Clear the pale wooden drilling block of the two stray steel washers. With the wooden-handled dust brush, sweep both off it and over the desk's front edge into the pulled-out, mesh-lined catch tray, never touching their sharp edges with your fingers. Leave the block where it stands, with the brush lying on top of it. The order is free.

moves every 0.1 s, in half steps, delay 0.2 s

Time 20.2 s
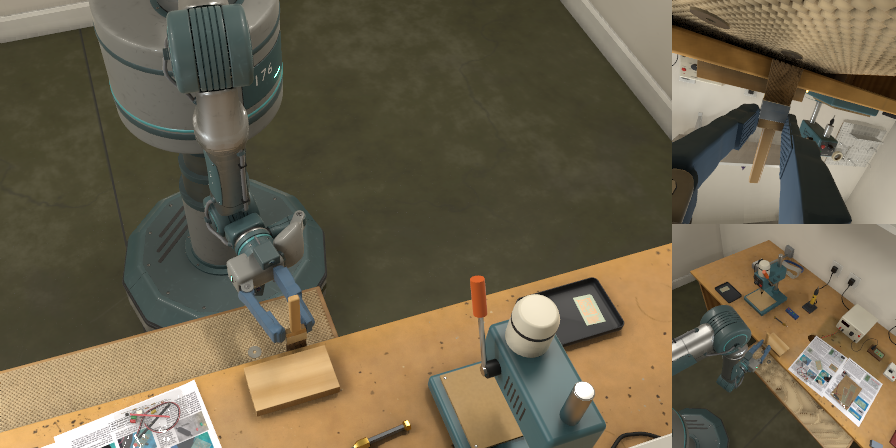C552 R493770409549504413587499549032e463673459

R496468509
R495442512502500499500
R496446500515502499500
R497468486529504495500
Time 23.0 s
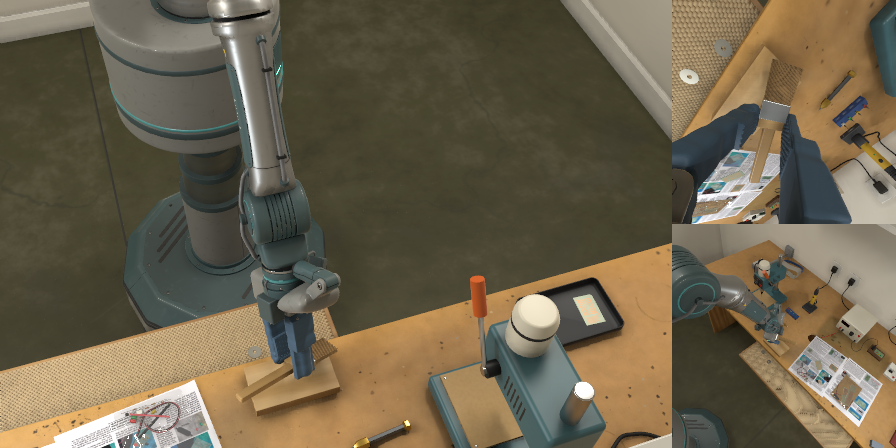C552 R492764388511590458562461432032e468632474

R498518505524528498500
R498520508524528498500
R499520510524528498500
R496518509522526499500
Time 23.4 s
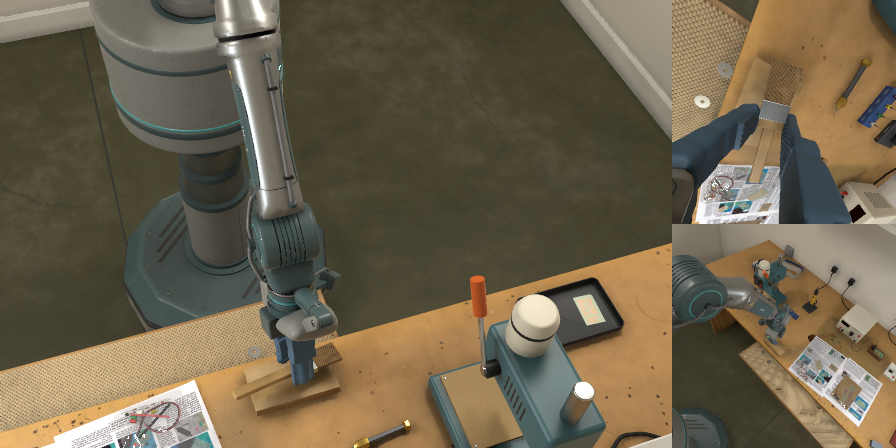C552 R492769389507596474545474415032e469638471

R498518508513516499500
R498520505504506500500
R499514503
R501508502
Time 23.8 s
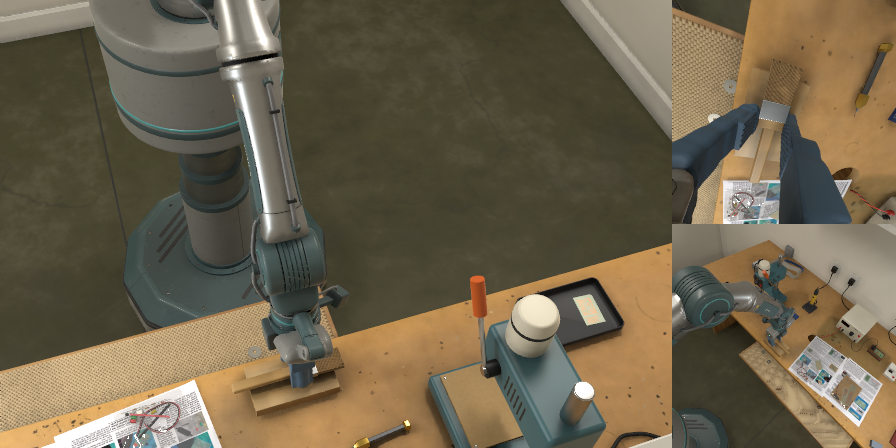C552 R492774390504599486531486406031e470645468

hold
hold
hold
R499496503500500500510
R498492501500500500512
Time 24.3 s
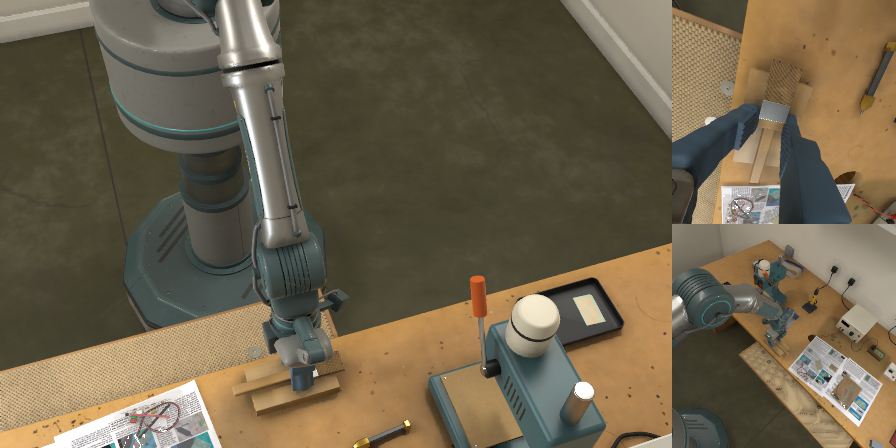C552 R492776390504599486531486406032e470647467

R499490498
R501484497500500500505
R500466500
R498442505500500500514
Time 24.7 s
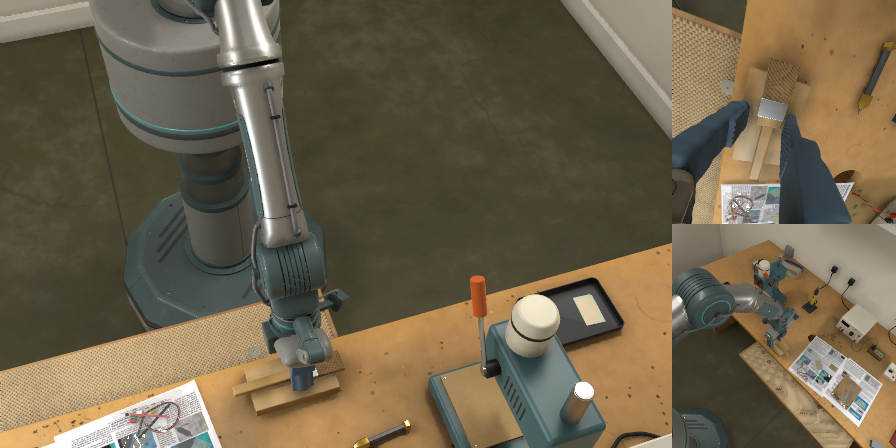C552 R492775390504599486531486406047e470647467

R491418525
R484406545500500500514
R477410563
R477428565
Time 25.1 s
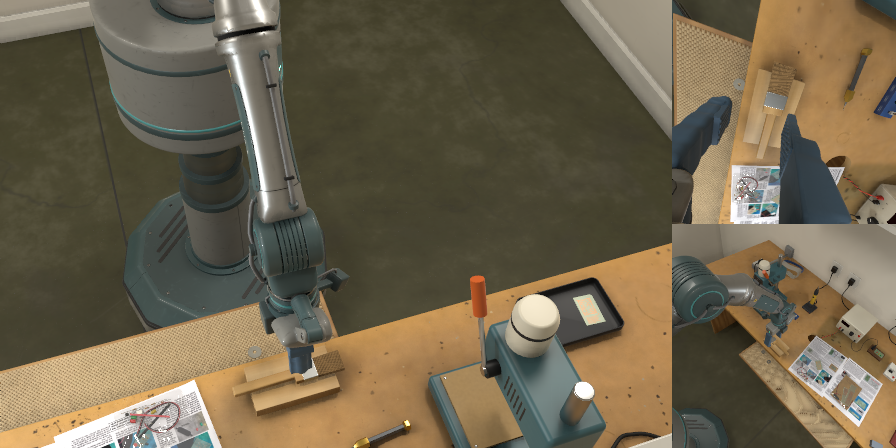C552 R491762393504599486531486406067e469638471

R485458543
hold
R499500503
hold
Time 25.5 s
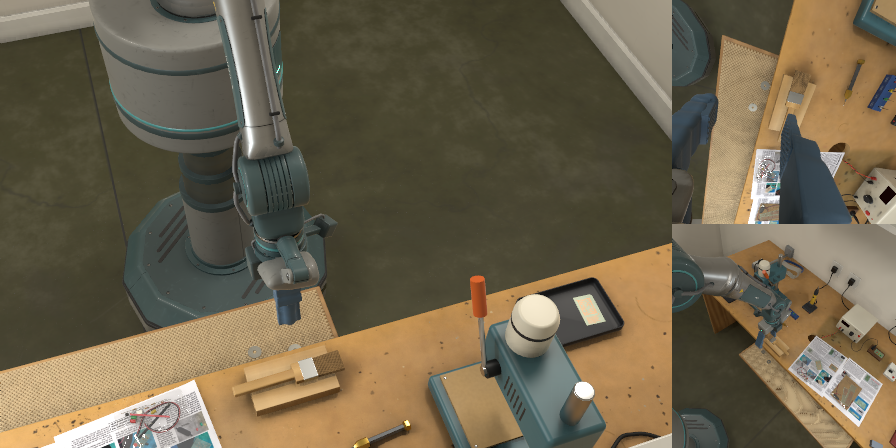C552 R487749403505599486531485406075e466622480

hold
hold
hold
hold
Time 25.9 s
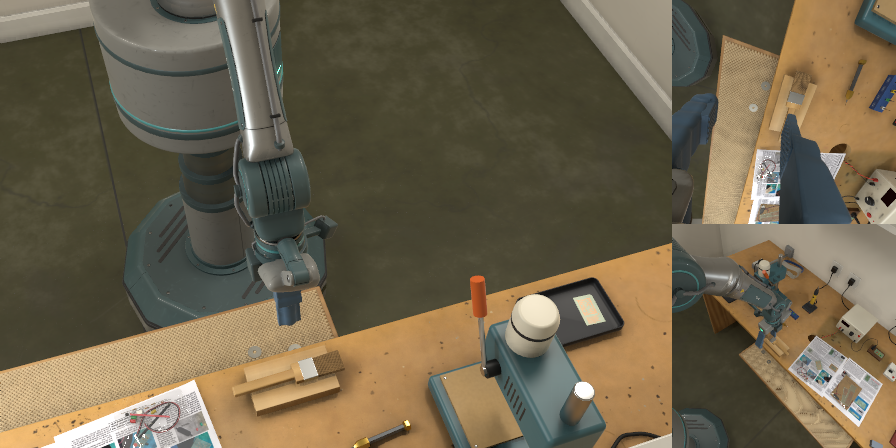C552 R487750403504599487531486406075e466622480

hold
hold
R499496503
hold
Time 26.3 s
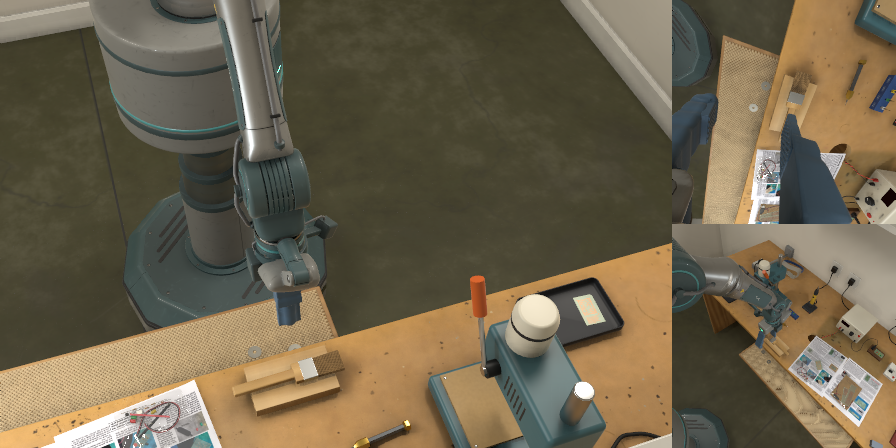C552 R487750403504599487531486406075e466622480

hold
hold
hold
hold
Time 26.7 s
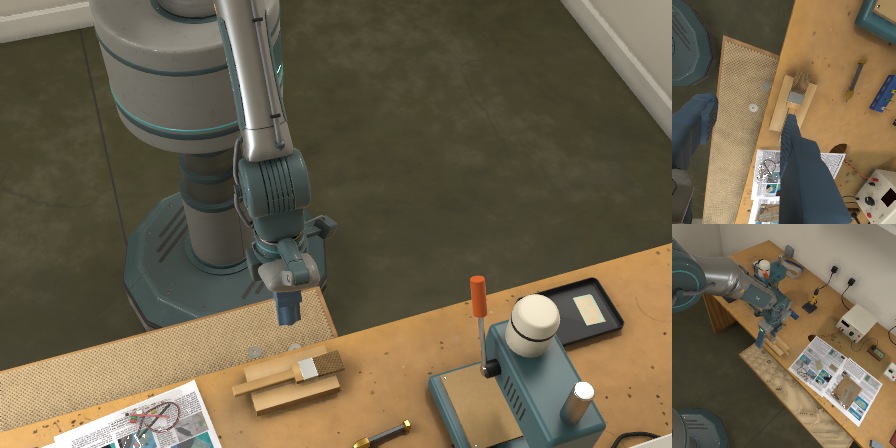C552 R487750403504599487531486406075e466622480

done
